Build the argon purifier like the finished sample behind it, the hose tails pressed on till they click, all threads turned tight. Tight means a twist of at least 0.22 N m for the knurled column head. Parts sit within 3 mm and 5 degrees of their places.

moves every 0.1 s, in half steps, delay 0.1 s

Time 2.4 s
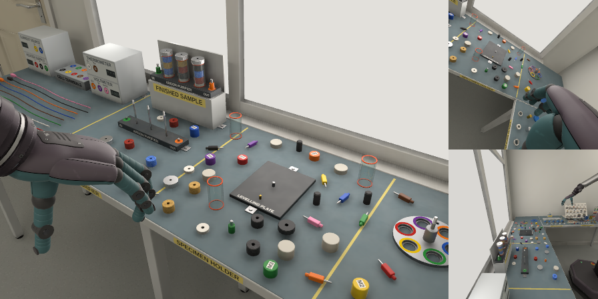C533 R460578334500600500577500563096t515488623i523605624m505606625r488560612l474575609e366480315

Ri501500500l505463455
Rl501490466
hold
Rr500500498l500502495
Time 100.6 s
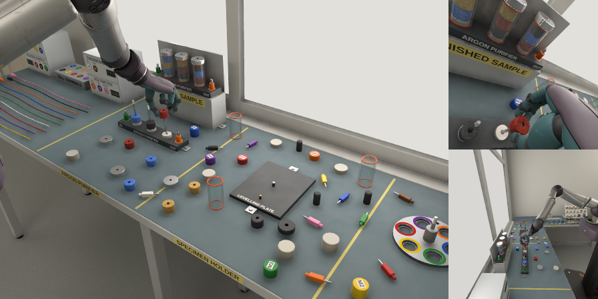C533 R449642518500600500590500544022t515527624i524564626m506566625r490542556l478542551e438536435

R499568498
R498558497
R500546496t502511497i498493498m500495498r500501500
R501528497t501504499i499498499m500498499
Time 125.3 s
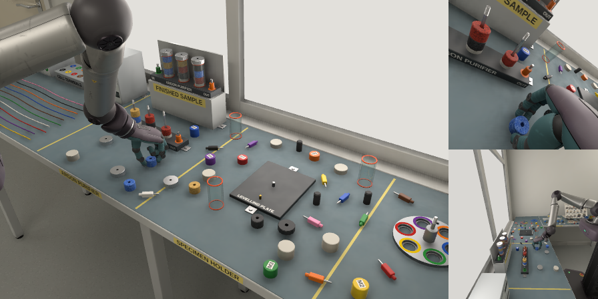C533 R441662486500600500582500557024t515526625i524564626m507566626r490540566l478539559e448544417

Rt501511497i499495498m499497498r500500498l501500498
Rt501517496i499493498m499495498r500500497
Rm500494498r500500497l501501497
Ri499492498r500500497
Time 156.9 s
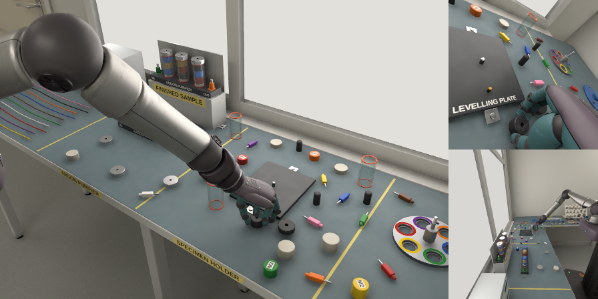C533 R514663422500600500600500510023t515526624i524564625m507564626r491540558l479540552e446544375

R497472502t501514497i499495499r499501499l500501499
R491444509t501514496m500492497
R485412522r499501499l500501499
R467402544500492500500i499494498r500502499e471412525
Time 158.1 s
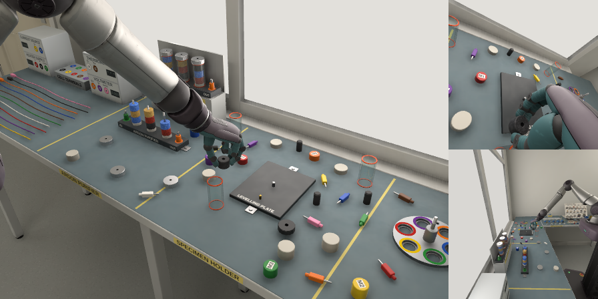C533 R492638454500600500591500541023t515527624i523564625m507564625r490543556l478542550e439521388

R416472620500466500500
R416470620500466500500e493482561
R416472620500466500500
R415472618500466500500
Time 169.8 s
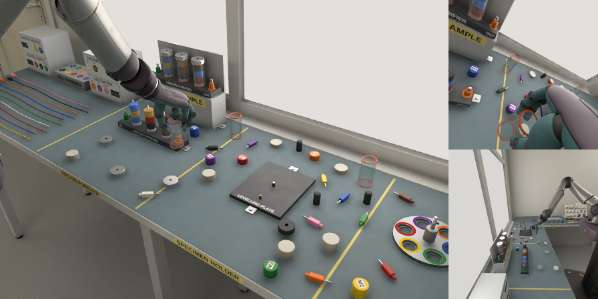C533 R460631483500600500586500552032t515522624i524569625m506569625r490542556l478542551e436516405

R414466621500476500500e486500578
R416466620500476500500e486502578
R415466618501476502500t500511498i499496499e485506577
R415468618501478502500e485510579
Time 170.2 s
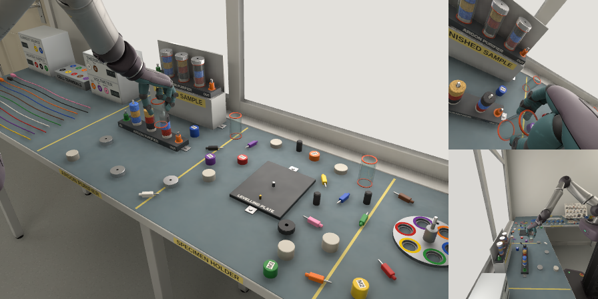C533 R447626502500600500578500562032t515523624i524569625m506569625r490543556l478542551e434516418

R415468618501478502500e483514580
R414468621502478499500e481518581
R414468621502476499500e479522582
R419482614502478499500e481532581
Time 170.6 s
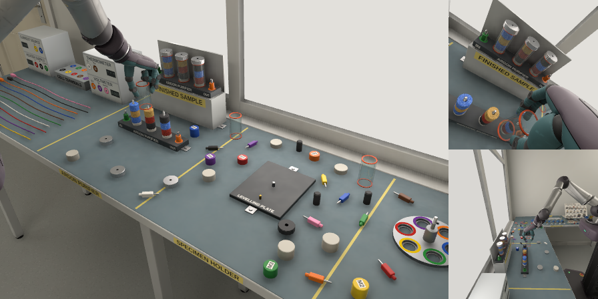C533 R433621522500600500570500571032t515523624i524569625m506569625r490543556l478542551e431519430

R426508601500480500500
R444534577500486500500
R466548546
R486544519502496499500
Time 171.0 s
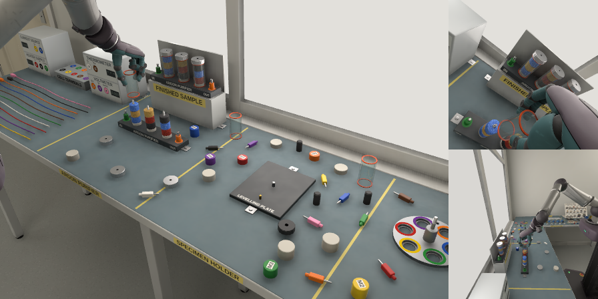C533 R422622537500600499562500578032t515523624i524569625m506569625r490543556l478542551e428525442

R495528503
hold
hold
hold
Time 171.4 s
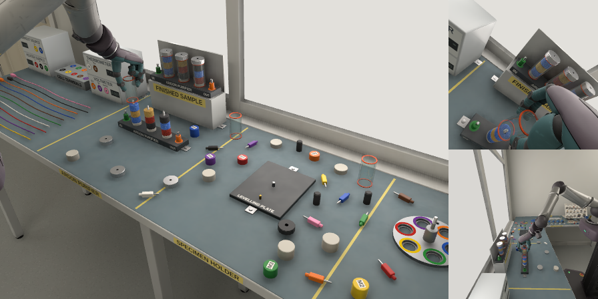C533 R421627539500600500562500579032t515523624i524569625m506569625r490543556l478542551e429527444

hold
hold
hold
R500496496
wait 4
R501498497
R501500497497500499500
R501502497
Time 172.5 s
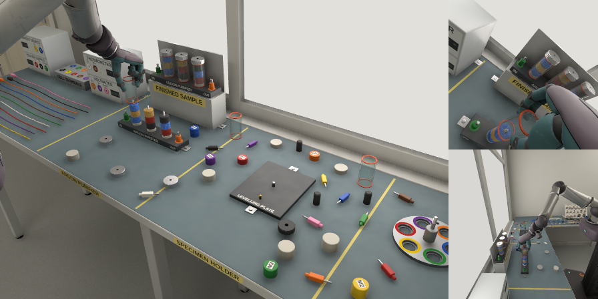C533 R421627539500600500561500579032t515523624i524569625m506569625r490543556l478542551e429527444

R501506497
R501508497499500498500
R501510497
R501512497
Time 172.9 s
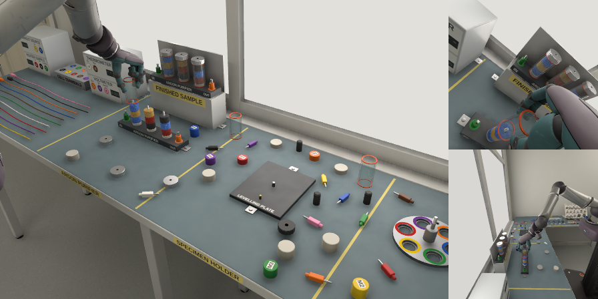C533 R421628539501600499561501579032t515523624i524569625m506569625r490543556l478542551e428528445

R501512497
R501514497
R501514497
R500512496
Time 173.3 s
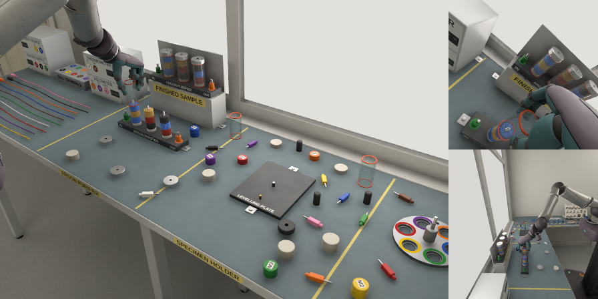C533 R422631539501600499561500579032t515523624i524569625m506569625r490543556l478542551e429529446

Rm500493498
hold
hold
R499498498
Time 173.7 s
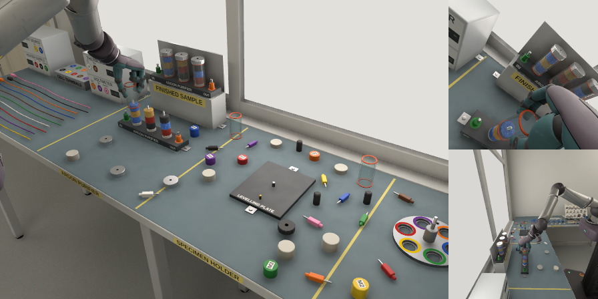C533 R422632539501600499561500579032t515523624i524569625m507569625r490543556l478542551e429530446

hold
R499500498
R501510497
R501522497
R501540497
R499554498
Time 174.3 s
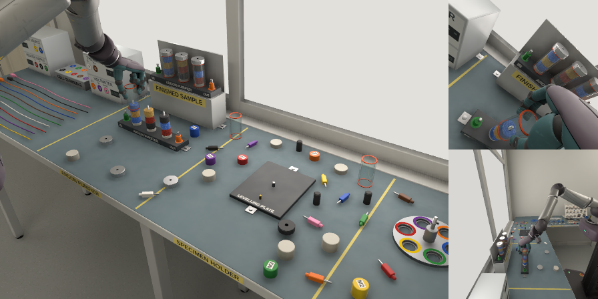C533 R422635539501600499562500579032t515523624i524569625m507569625r490543556l478542551e429532447

R498564497e511548519
R498566497
R498556497
R501542497t500508499i500497500m500495498
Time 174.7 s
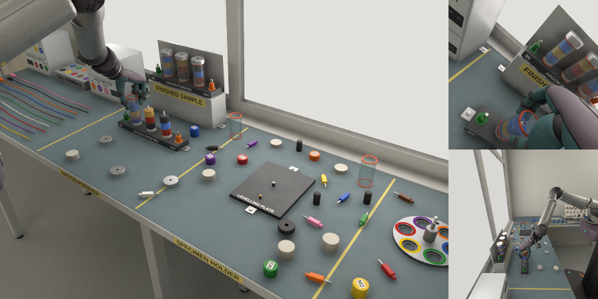C533 R421645539501600498561501579032t515523624i524569625m507569625r490543556l478542551e430539450

R501526497t500503500i500499500m500498500
Rt500499500i500501500m500501500
Rt500497500i500503500m500503500
Rt500495500i500505500m500505500
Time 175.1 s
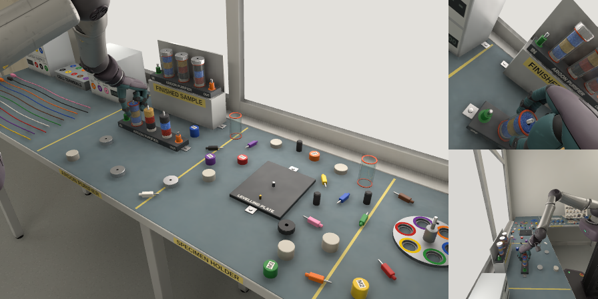C533 R422649539501600499561500579035t515520625i524571625m507570625r490543556l478542551e430541451

Rt500492500i500509500m500510500r500500503l501498502
Rt500494500i500507500r500499503l500499503
Rt500497500r500498507l500498506
Rr500499504
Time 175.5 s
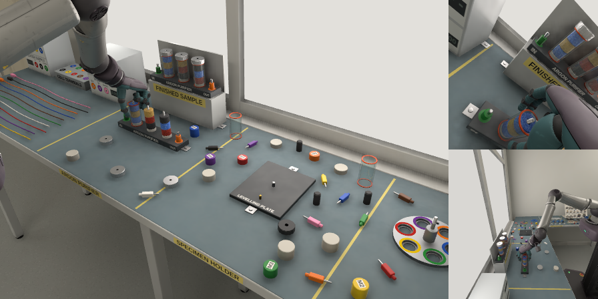C533 R422649539501600499561500579051t515514625i524579625m507580625r490541560l478540554e430541451

R499490498l500500502
R499476498r500500502l501500502
R499450498t500504500i500499501m499498500r500499504l501500502
R501422497t500509499i500497500m499496499r500500502l501500501
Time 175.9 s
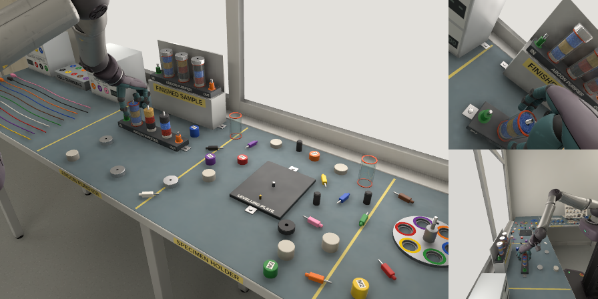C533 R421646539501600499561500579051t515514625i524579625m506580625r490540564l479539558e430539450

R506402503t500503500i500499500m500499500r500500502l500500501
R517396518t500498500m500499500e494452476
R520420528
R524462530t500498500
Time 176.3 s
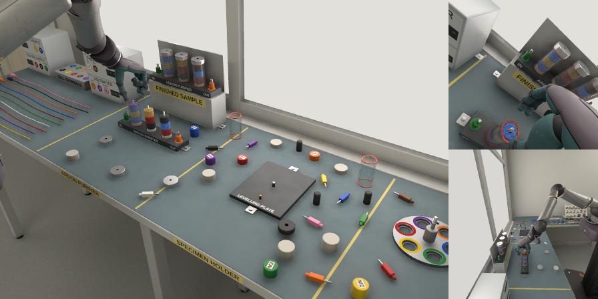C533 R423631541501600499562500579047t515516624i524578625m506578625r490540566l478539559e429531447

R518494524
hold
hold
hold
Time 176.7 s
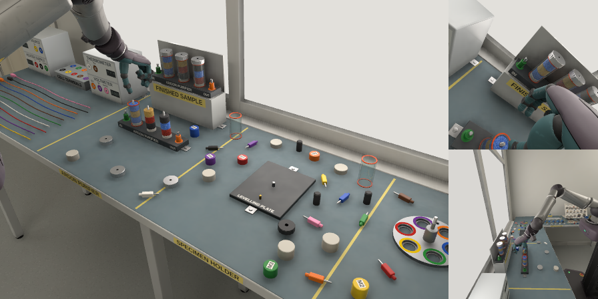C533 R426631544501600498561501579047t515516624i524578625m506577625r490540566l478539559e429532448

hold
B501498500
B504490500
B509479500
B514467500
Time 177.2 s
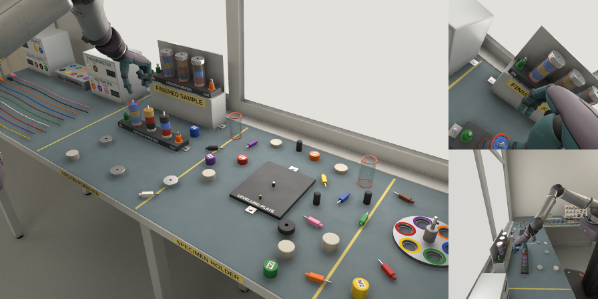C533 R427631544502600498561500579047t515516624i524578625m506577625r490540566l478539559e432532446

B518457499
B521448499
B523442499
B525439500
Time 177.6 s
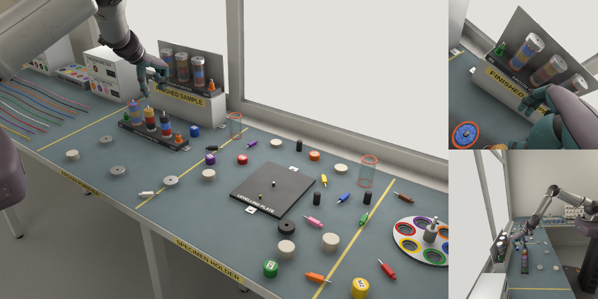C533 R446631534501600499562500579047t515516624i524578625m506577625r490540566l478539559e452532435

B527437499
B527437499
B526439499
B523443500
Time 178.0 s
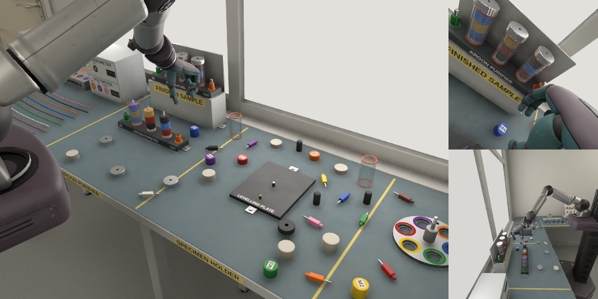C533 R471631520501600499562500579047t515516624i524578625m506577625r490540566l478539559e476532422

B521450499
B517458499
B514468499
B509478500
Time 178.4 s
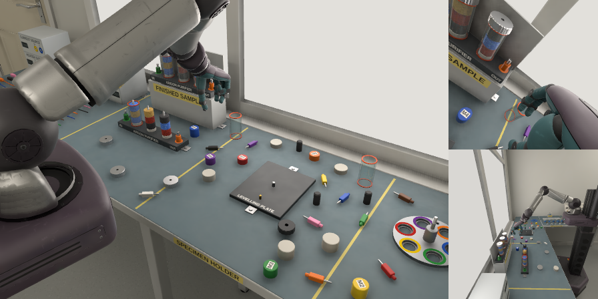C533 R490631510501600499562500579047t515516624i524578625m506577625r490540566l478539559e494532412

B504490500
hold
hold
hold
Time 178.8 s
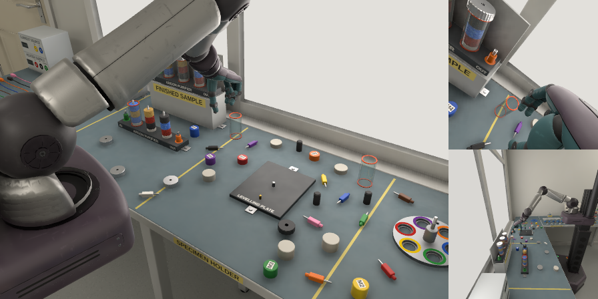C533 R493631507501600499562500579047t515516624i524578625m506577625r490540566l478539559e496532411

hold
hold
hold
hold
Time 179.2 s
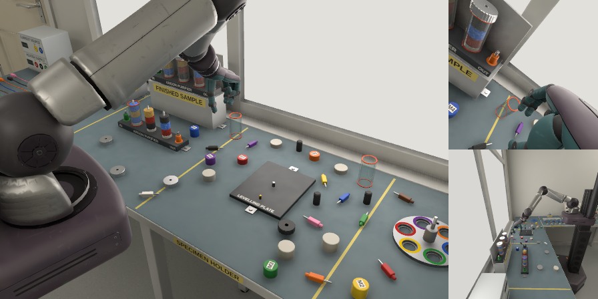C533 R493631508501600499562500578047t515516624i524578625m506577625r490540566l478539559e496532411

hold
R509498511500504500500
R519498526501510502500
R537498550503520501500
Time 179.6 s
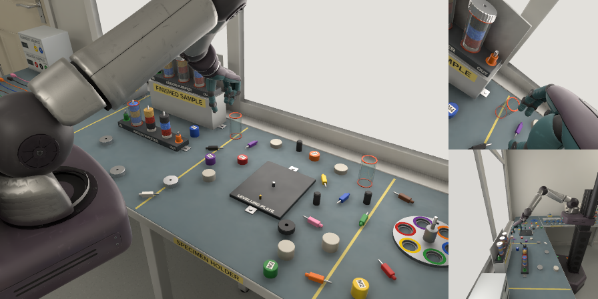C533 R494631509501600499563500578047t515516624i524578625m506577625r490540566l478539559e496533412

R551502570503526501500
R555520577503530501500
R550540573503526501500
R535554549503520501500
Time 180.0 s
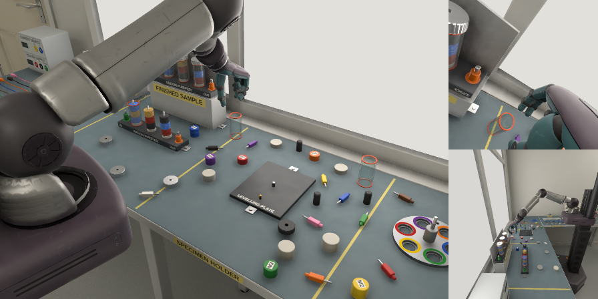C533 R502633521500600499574500568047t515516624i524578625m506577625r490540566l478539559e493542421

R519554526
R509538508
hold
hold
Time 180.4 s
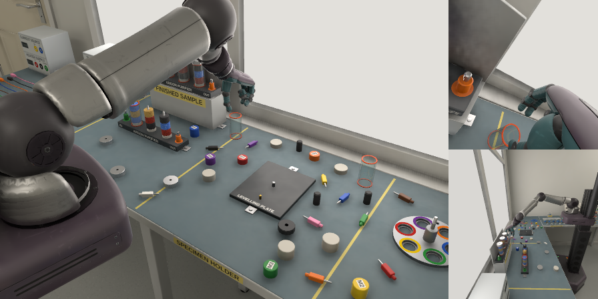C533 R505640524500600500577500564047t515516624i524578625m506577625r490540566l478539559e491549425

hold
hold
R493510488
R488522479
R488540479
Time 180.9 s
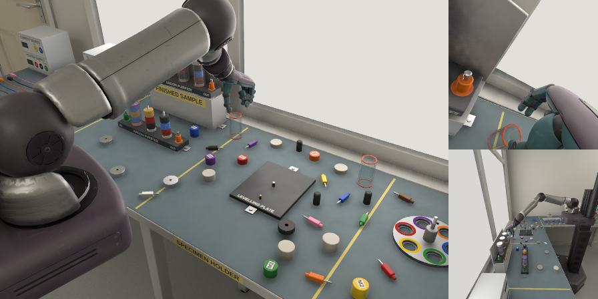C533 R505641524500600500577500564047t515516624i524578625m506577625r490540566l478539559e491549425

R491552484
R496558493
R497554495t500505500i500495500m500495500
R499536498
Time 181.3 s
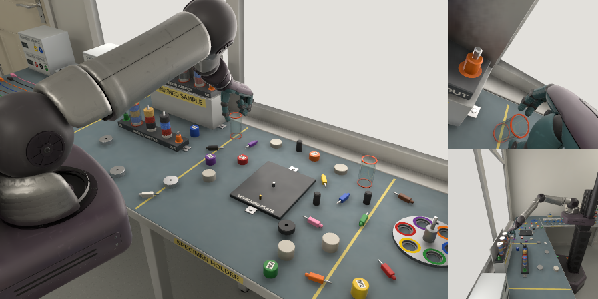C533 R503650522500600500577500564047t515516624i524578625m506577625r490540566l478539559e491553426

R500520496t500505500i500495500m500495500
R501508497t500504500i500495500m500495500
Rt500504500i500495500m500495500
Rt500499500i500495500m500495500
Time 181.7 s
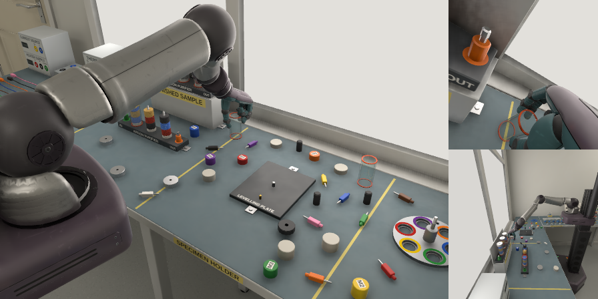C533 R503653522500600500577500564035t515521625i524571625m506571625r490540566l478539559e491555426

Rt500502500i500499500m500499500
Rt500508498i499499499m500499499r500500499
Rt501513497i499498499m500498498r500500497l501500497
Rt501513497i499496499m500495498
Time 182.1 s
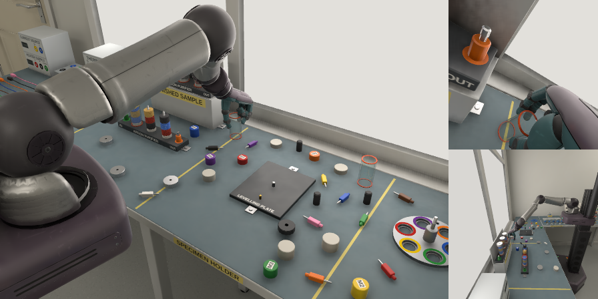C533 R503653522500600500577500564033t515522624i524570625m506570625r490540565l478539559e491555426

Rt501511498i499494499r500500497
R498488497t500510498r500500497l501500498
R498472497l500500498
R494446497i500494499r500500497l500500498
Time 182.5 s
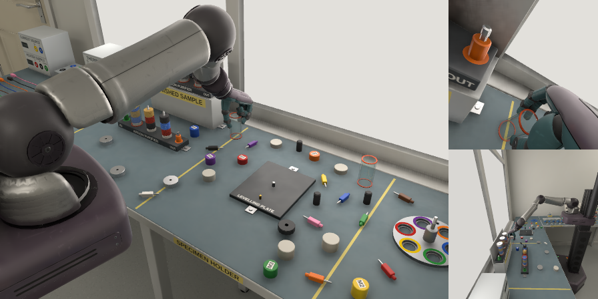C533 R503653522500600500577500564032t515523624i523570625m506570625r490540561l479539555e491554426

R486416499l500500498
R470394501500498500500r500501497l500501498
R448386502500494500500
R424392504500490500500
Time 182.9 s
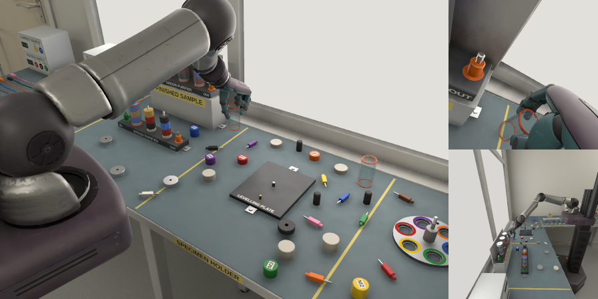C533 R501641522500600500577500564032t515523624i524570625m506570625r490541558l479540553e490545424

R402408505500484500500r499501498l500501498
R385426508500478500500e476456502
R376446508498478501500
R367460508498478501500r500502499
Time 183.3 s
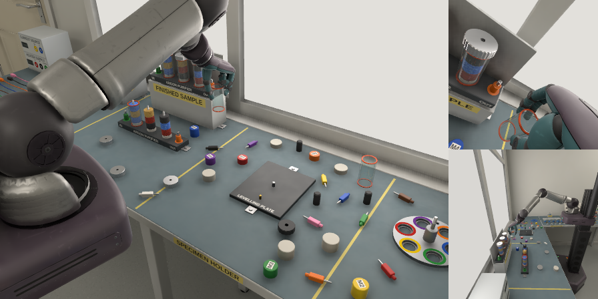C533 R486627524500600501571500571032t515523624i524570625m506570625r490542556l478541551e487536424

R364468508500478500500
R363472509500478500500
R363472509500478500500
R363472509500478500500
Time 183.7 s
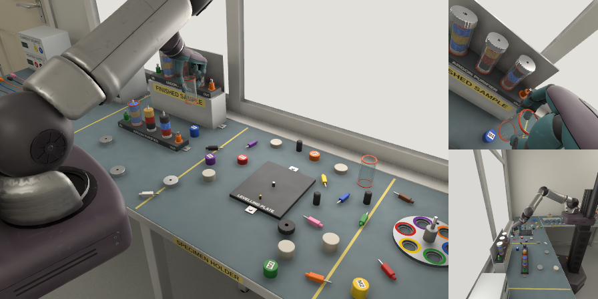C533 R465622525500600500562500579032t515523624i524570625m506570625r490543556l478541551e480533427

R363474509500478500500
R371490508500480500500
R389516507501484502500
R418540505501488502500
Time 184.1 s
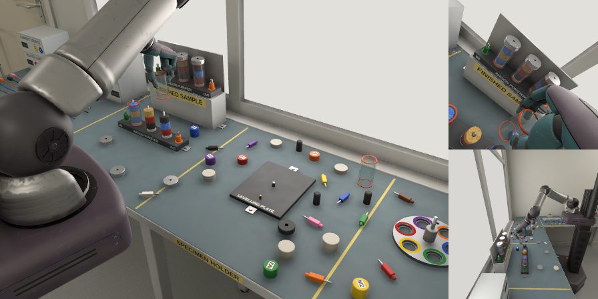C533 R443619527500600500552500585032t515523624i524570625m506570625r490543556l478541551e472532432

R451550502
R477542499
R492526498
R498512497
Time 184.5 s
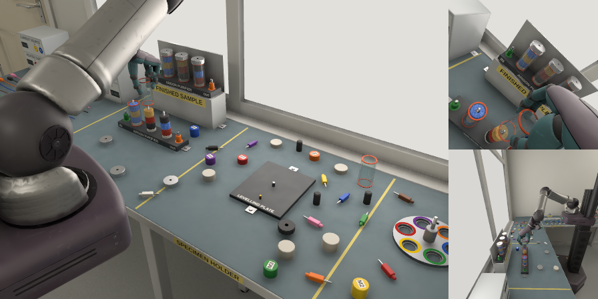C533 R435626528500600500549500587032t515523624i524570625m506570625r490543556l478541551e469536436

hold
R500500496
hold
hold
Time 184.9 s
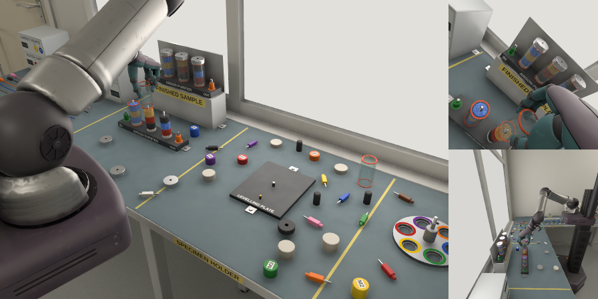C533 R435627528500600500549500587032t515523624i524570625m506570625r490543556l478541551e469537436

R501498497
R501500497503500501500
R502504499
R501508497
R501510497
R501512497
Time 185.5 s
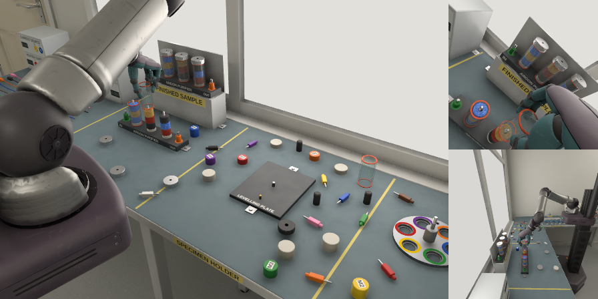C533 R435628528499600501549499587032t515523624i524570625m506570625r490543556l478541551e469537436

R501512497
R501512497
R501512497
R501512497
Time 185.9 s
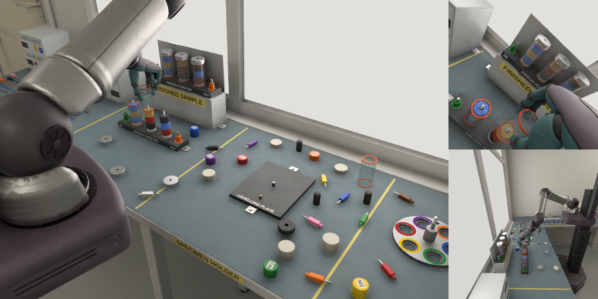C533 R435630528499600501549499587032t515523624i524570625m506570625r490543556l478541551e469538436

hold
hold
R498500497
hold
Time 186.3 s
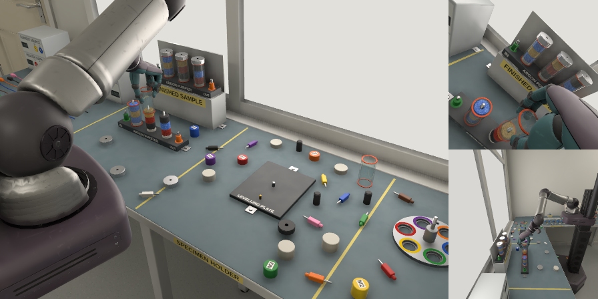C533 R435632528499600501549499587032t515523624i524570625m506570625r490543556l478541551e469539437

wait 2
R501508497
R501522497t501510499
R501542497
R498556497e497540515
